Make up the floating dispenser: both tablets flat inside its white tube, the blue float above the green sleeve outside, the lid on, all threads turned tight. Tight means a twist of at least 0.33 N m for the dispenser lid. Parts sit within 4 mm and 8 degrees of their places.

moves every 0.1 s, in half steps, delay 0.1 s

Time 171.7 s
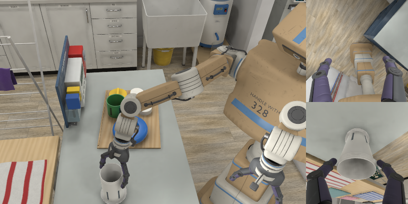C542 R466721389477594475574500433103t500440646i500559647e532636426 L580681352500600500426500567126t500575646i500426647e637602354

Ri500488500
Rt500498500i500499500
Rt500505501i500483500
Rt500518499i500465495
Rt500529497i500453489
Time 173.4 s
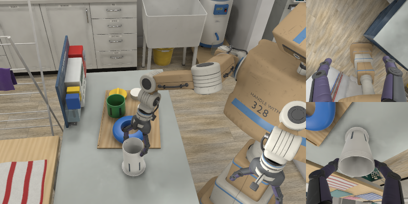C542 R486719421476594474574500433078t500451646i500546647e545627420 L580681352500600500426500567126t500575646i500426647e637602354

R505508503
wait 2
R503508502t500525497i500463492
Rt500509500i500487500
Rt500499500i500501500
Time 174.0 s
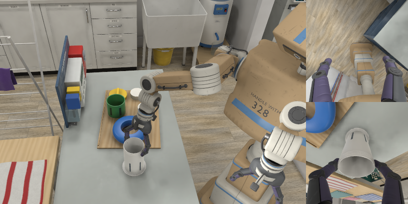C542 R486720422476594474574500433078t500451646i500546646e545627421 L580681351500600500426500567126t500575646i500426647e637602354

Rt500497500i500503500
Rt500495500i500504500
Rt500491500i500510500
Rt500494500i500510500
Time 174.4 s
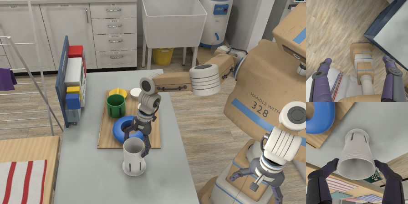C542 R486721422477594475574500433084t500448646i500549646e544628420 L580682351500600500426500567126t500575646i500426647e637602354

Rt500497500i500506500
Rt500501500
hold
hold
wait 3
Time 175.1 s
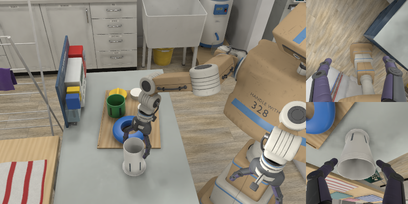C542 R486721422477594475574500433099t500442646i500558647e545628420 L580681352500600500426500567126t500575646i500426647e637602354

R504468505501500498500t500504501i500495501
R505442516504500497500t500514501i500479501
R509438553506500494500t500505501i500493501
R512456594509500491500t500515500i500477499
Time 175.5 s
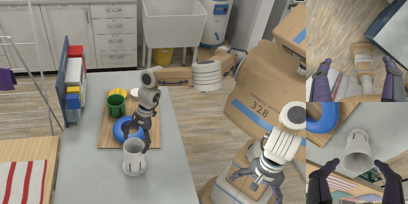C542 R486716423477594476574500433088t500447647i500552647e546624421 L580681351500600500426500567126t500575646i500426647e637602354

R513486620510500490500t500495499i500508499
R513514629510500490500t500494499i500509499
R515532630510500490500e430512548
R516538628510500490500e430518552
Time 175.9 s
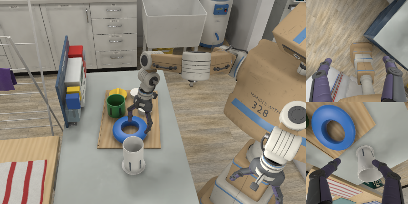C542 R489713449484597483574500433085t500448646i500550647e537620429 L580681352500600500426500567126t500575646i500426647e637602354

R517542626512500491500
R516544623512500491500
R515544621512500491500
R516546619512500491500
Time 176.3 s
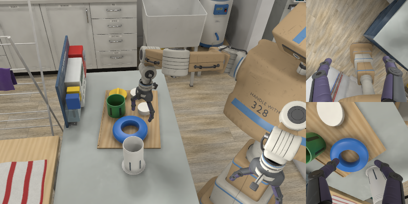C542 R492723475491599490574500433090t500447646i500553647e522626441 L580681352500600500426500567126t500575646i500426647e637602354

R515546621511500492500
R514546618511500492500
R513540599508500493500
R511530575507500495500
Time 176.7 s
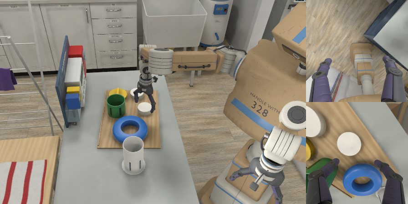C542 R494733500498600497574500433090t500447646i500553647e510636457 L580681352500600500426500567126t500575646i500426647e637602354

R508516543
R506504517
hold
hold
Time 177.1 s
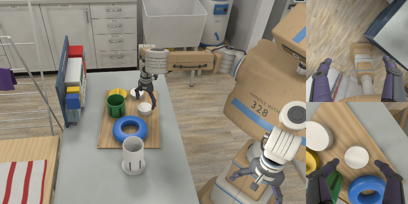C542 R495737509500600499574500433090t500447646i500553647e507641464 L580681352500600500426500567126t500575646i500426647e637602354

R503498499
hold
hold
hold
R503496499
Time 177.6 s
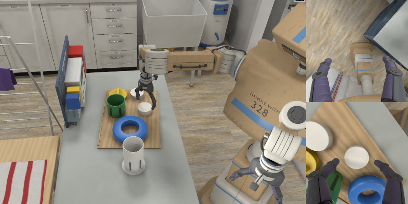C542 R495737509500600500574500433090t500447646i500553647e507641464 L580681352500600500426500567126t500575646i500426647e637602354

R501496498
hold
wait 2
R502514501
R500532500
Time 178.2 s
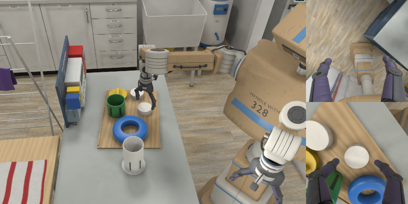C542 R495737508500600500574500433090t500447646i500553647e507641464 L580681352500600500426500567126t500575646i500426647e637602354

R500538500
R503532499
R504516500
hold
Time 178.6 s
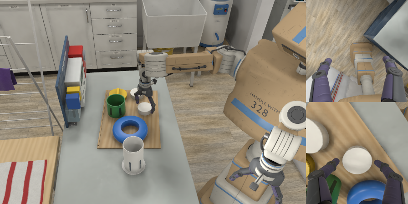C542 R494745508500600500574500433090t500447646i500553647e507646465 L580681352500600500426500567126t500575646i500426647e637602354

hold
Rt500508500i500495500
Ri500489500
Ri500489500
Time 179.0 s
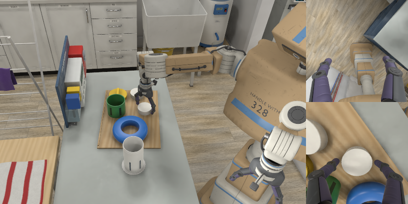C542 R495745508500600500574500433088t500448646i500552647e507647465 L580681352500600500426500567126t500575646i500426647e637602354

Rt500505500i500495500
Rt500497500
Rt500502500i500488499
Rt500515498i500471494
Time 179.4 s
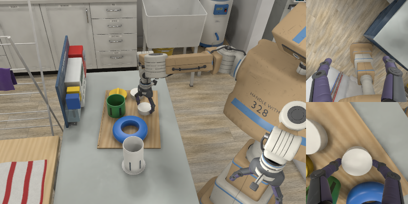C542 R495745508499600500574500433074t500454646i500544647e507647465 L580681352500600500426500567126t500575646i500426647e637602354

Rt500529495i500456487
R503492499i500461488
R501468494t500527495i500464490
R501438482t500521497i500472494
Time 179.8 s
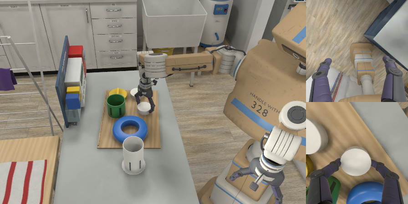C542 R495745508500600500574500433067t500455646i500539646e507647465 L580681352500600500426500567126t500575646i500426647e637602354

R499412453501500498500t500516498i500478496
R497400427t500513499i500482497
R495404403t500511499i500485498
R492416390t500510499i500486498
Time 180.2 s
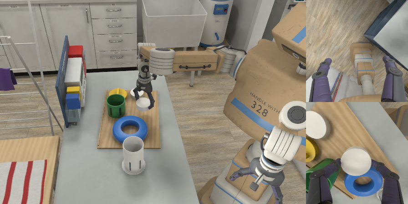C542 R493727497500600500574500433068t500455646i500540646e511635455 L580681351500600500426500567126t500575646i500426647e637602354

R488428381t500509499i500486498
R489436377
R490446375t500511499i500485498
R489452372e558468457
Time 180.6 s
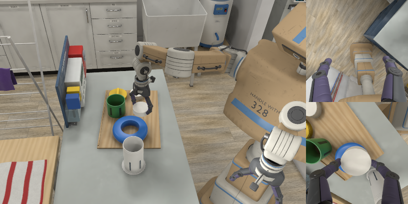C542 R490713472500600501574500433069t500454646i500540647e525624438 L580681351500600500426500567126t500575646i500426647e637602354

R490456371e551460474
R489460368e543462485
R488470370
R489480372
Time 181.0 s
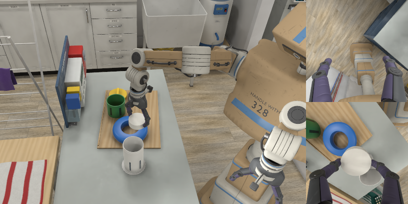C542 R488705444500600501574500433069t500455646i500540647e537616431 L580681352500600500426500567126t500575646i500426647e637602354

R492494388t500510500i500486498
R494504412
R497508452
R500504484t500511499i500484498
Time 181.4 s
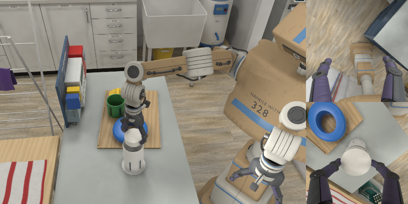C542 R485705422500600501574500433069t500455646i500540647e538617429 L580681351500600500426500567126t500575646i500426647e637602354

Rt500513499i500482497
R506496501
hold
Rt500512499
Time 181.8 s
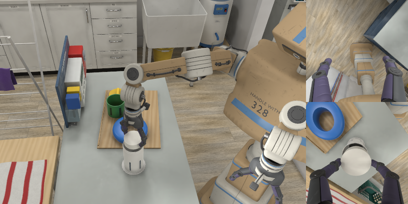C542 R485706421500600500574500433068t500455646i500540647e538618429 L580681352500600500426500567126t500575646i500426647e637602354

R503498502i500483497
R503506504
R502514508
R503518506t500511499
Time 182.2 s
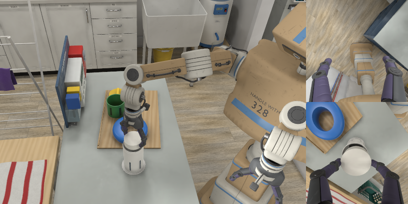C542 R485707422500600500574500433068t500455646i500540647e538619429 L580681352500600500426500567126t500575646i500426647e637602354

R505518503i500483498
R504516500
R504514500
hold
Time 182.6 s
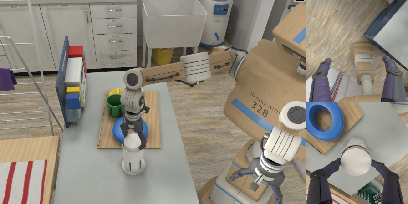C542 R485711422500600500574500433068t500455646i500540647e537621428 L580681352500600500426500567126t500575646i500426647e637602354

R503500502
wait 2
R504496500t500508499i500488498
Rt500503500i500496500
Rt500499500i500501500
Rt500497500i500503500
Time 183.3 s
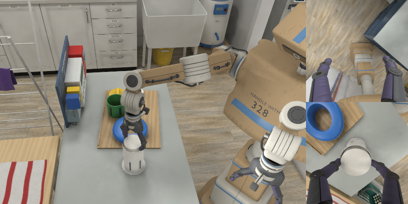C542 R485713422500600500574500433069t500454646i500540647e537622428 L580681352500600500426500567126t500575646i500426647e637602354

Rt500495500i500505500
Rt500492500i500512500
Rt500495500
hold
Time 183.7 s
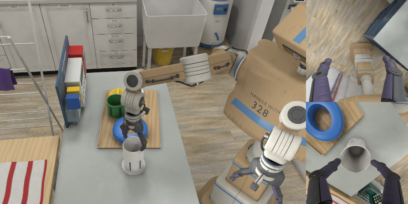C542 R485712422500600500574500433080t500449646i500546647e537622428 L580681352500600500426500567126t500575646i500426647e637602354

hold
hold
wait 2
R504482518
R503470540
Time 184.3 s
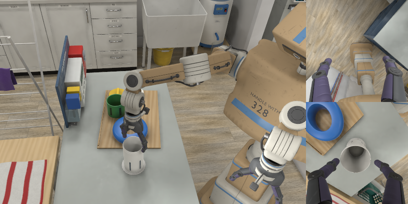C542 R485712422500600500574500433089t500447646i500553647e537622428 L580681352500600500426500567126t500575646i500426647e637602354

R503478577
R501492608
R501504626
R501512626
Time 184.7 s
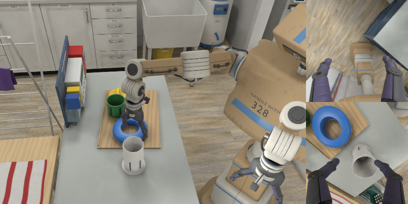C542 R485709437500600500574500433089t500447646i500553647e536619430 L580681352500600500426500567126t500575646i500426647e637602354

R501518626
R502524625
R502528625
R502528623
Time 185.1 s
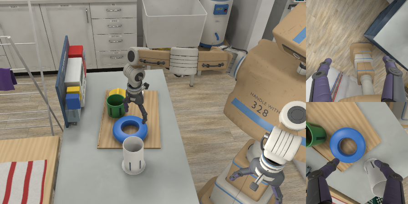C542 R484713463500600499574499433090t500447646i500553647e526622438 L580681352500600500426500567126t500575646i500426647e637602354

R502530623
R502534625
R500536624
R500536619
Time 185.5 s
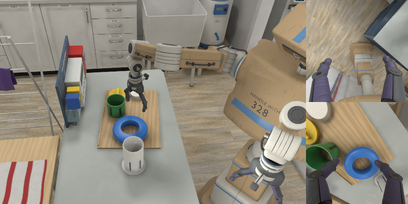C542 R484720486501600500574499433090t500447646i500553647e514628452 L580681352500600500426500567126t500575646i500426647e637602354

R501534617
R503536618
R502536620
R502536616
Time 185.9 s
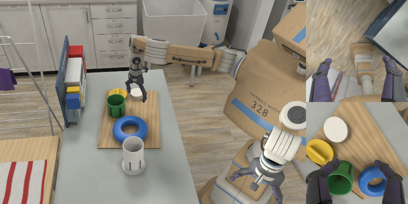C542 R483729515501600500574499433090t500447646i500553647e506635473 L580681352500600500426500567126t500575646i500426647e637602354

R502532599
R502524574
R502512542
R502502517
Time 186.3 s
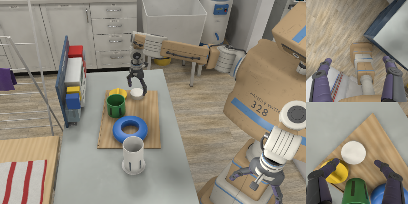C542 R483737536501600500574499433090t500447646i500553647e506642494 L580681352500600500426500567126t500575646i500426647e637602354

hold
hold
hold
hold
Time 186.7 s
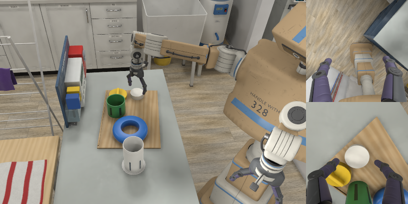C542 R483737538500600500574500433090t500447646i500553647e506643496 L580681351500600500426500567126t500575646i500426647e637602354

R504514500
R504532500
R504536500
R503530499
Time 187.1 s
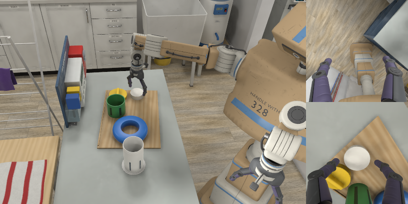C542 R483741538501600500574500433090t500447646i500553647e506645497 L580681352500600500426500567126t500575646i500426647e637602354

R503516499
hold
hold
hold
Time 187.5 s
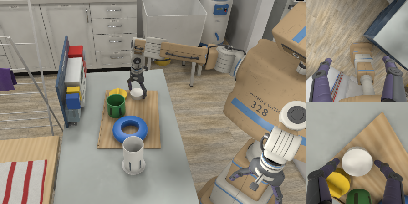C542 R483746538500600500574500433090t500447646i500553647e506648498 L580681352500600500426500567126t500575646i500426647e637602354

Rt500508500i500489500
hold
Ri500490500
hold
Rt500498500i500495499
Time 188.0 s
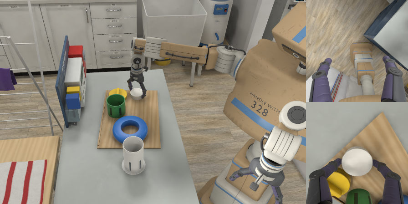C542 R483746538500600500574500433073t500454646i500544647e506647497 L580681352500600500426500567126t500575646i500426647e637602354

Rt500509500i500480497
Rt500522497i500464491
Rt500530494i500457486
R503482495t500525496i500465490
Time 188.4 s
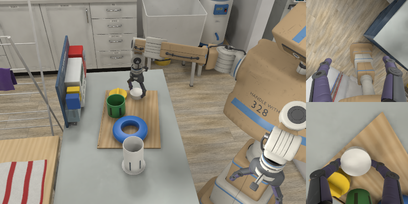C542 R483746538500600500574500433068t500455646i500539646e506647497 L580681352500600500426500567126t500575646i500426647e637602354

R503458486i500467491
R505438459t500518498i500474495
R505426421t500514499i500479497
R506426396t500512499i500483498
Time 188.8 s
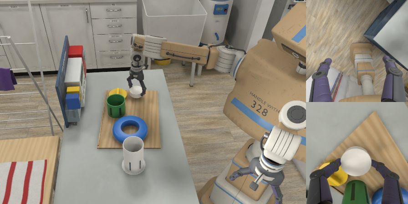C542 R483737532500600500574500433068t500455646i500539646e505643492 L580681352500600500426500567126t500575646i500426647e637602354

R506430387t500510499i500484498
R505436384i500485498
R504436381
R506440382i500484498
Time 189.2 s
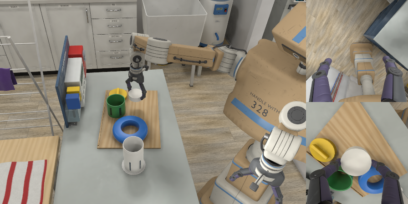C542 R483723508499600501574501433069t500455646i500540647e508632468 L580681351500600500426500567126t500575646i500426647e637602354

R505442379
R506446378
R506450375
R505456372e560458442
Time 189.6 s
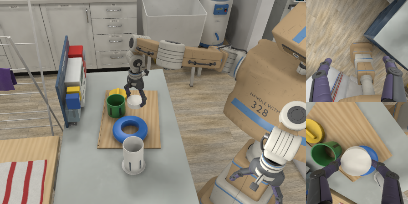C542 R484712482500600501574501433069t500455646i500540647e518623448 L580681352500600500426500567126t500575646i500426647e637602354

R504462374e558460454
R504468369e553474459
R506476370e545490461
R505484372e534498468
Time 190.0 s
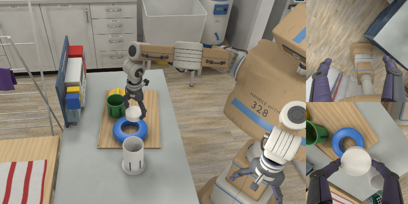C542 R484705455500600501574500433069t500455646i500540647e531616437 L580681352500600500426500567126t500575646i500426647e637602354

R506492370e523504476
R505498379
R506504403
R505504434
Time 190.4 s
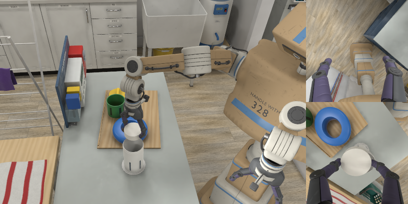C542 R484705429500600501574500433069t500455646i500540647e537616430 L580681351500600500426500567126t500575646i500426647e637602354

R503500470
R502498492
hold
R504496500
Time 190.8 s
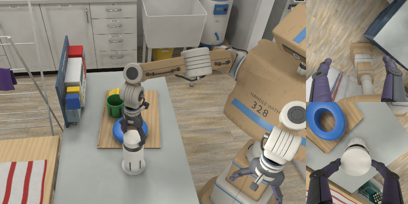C542 R484706423500600500574500433069t500455646i500540647e537618429 L580681352500600500426500567126t500575646i500426647e637602354

hold
hold
R504504500
R507514499
